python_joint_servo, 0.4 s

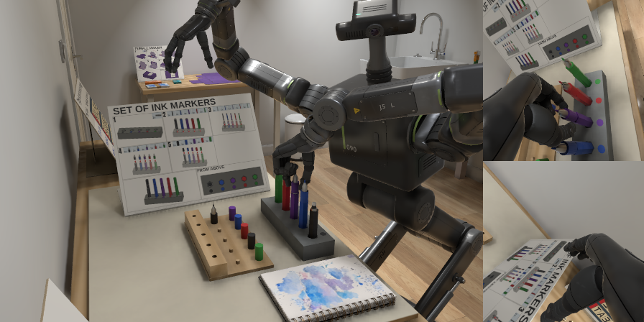R joints 141 62 -74 97 -87 107 -145, 449 -338 373, 0 0 -100, 100 0 0, 96, tips 15 -12 123, 21 106 124, 4 106 125, -13 107 122, -28 104 102. L joints 144 38 -119 120 128 -39 -16, 402 38 140, 0 1 -100, -18 98 1, 11, tips 15 -28 124, 15 -66 126, 6 -43 73, -10 -40 66, -21 -39 60. Torso joints 149. Base. Camera 1026 709 536, -54 -77 -35, -81 58 -2
right.servo_j([2.465, 1.084, -1.289, 1.690, -1.518, 1.874, -2.525])
right.gripper.move(0.096)
right.move_thumb(0.015, -0.012, 0.123)
right.move_index(0.021, 0.106, 0.124)
right.move_middle(0.004, 0.106, 0.125)
right.move_ring(-0.013, 0.107, 0.122)
right.move_little(-0.028, 0.104, 0.102)
left.servo_j([2.521, 0.666, -2.083, 2.096, 2.233, -0.678, -0.280])
left.gripper.move(0.011)
left.move_thumb(0.015, -0.028, 0.124)
left.move_index(0.015, -0.066, 0.126)
left.move_middle(0.006, -0.043, 0.073)
left.move_ring(-0.010, -0.040, 0.066)
left.move_little(-0.021, -0.039, 0.060)
torso.move(0.149)
base.move(0.000, 0.000, 0.000)

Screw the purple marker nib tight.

right.servo_j([2.463, 1.083, -1.290, 1.690, -1.520, 1.872, -2.525])
left.servo_j([2.941, 0.393, -2.466, 2.270, 1.947, -0.297, 0.618])
left.gripper.move(0.012)
left.move_thumb(0.015, -0.028, 0.125)
left.move_index(0.015, -0.065, 0.126)
left.move_middle(0.006, -0.044, 0.074)
left.move_ring(-0.010, -0.040, 0.065)
